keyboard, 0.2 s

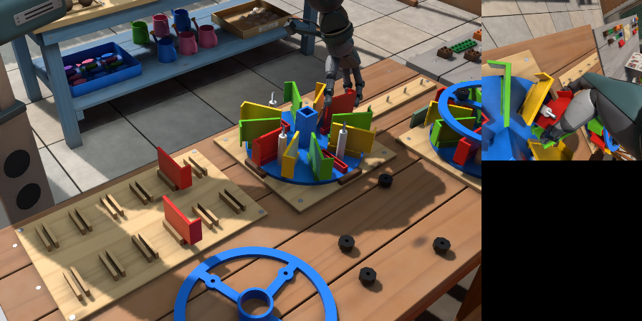R 219 605 938, -4 86 -51, 65 41 64, 89, tips 15 -8 124, 21 98 126, 4 94 126. Base. Camera 680, 0 64 77, 100 0 0

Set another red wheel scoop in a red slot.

> a2 f4 l2 x15
